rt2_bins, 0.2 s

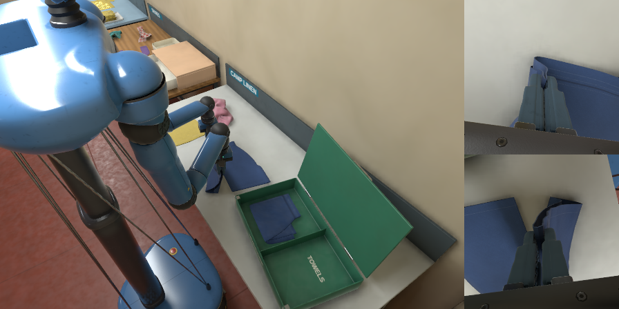R 382 -1 133, -6 1 -100, -95 31 6, 10. L 472 268 78, -6 2 -100, 96 -28 -6, 5. Base. Camera -37 -791 1111, 37 61 -70, 83 -56 -4

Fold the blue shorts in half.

0 145 123 128 130 135 128 240 136 125 128 130 134 128 255 128 128 128
